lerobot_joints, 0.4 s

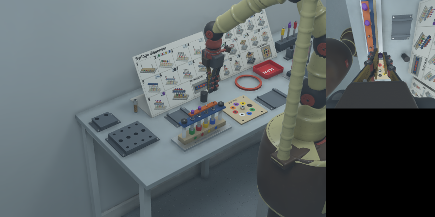R joints -21 -5 34 106 -1 45 -70, 452 158 210, 1 -1 -100, 100 3 1, 12. Torso joints 271. Base. Camera -959 1381 1460, 66 -45 -59, -57 -82 -1
{"j1.pos": -20.9, "j2.pos": -5.1, "j3.pos": 33.7, "j4.pos": 106.3, "j5.pos": -0.9, "j6.pos": 44.8, "j7.pos": -70.0, "grip.pos": 9, "t1.pos": 271.4, "forward.pos": 0.0, "left.pos": 0.0, "turn_left.pos": 0.0}

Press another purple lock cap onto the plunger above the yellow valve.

{"j1.pos": -28.4, "j2.pos": -6.2, "j3.pos": 33.8, "j4.pos": 107.7, "j5.pos": 0.1, "j6.pos": 45.0, "j7.pos": -63.3, "grip.pos": 0, "t1.pos": 271.4, "forward.pos": 0.0, "left.pos": 0.1, "turn_left.pos": 0.0}
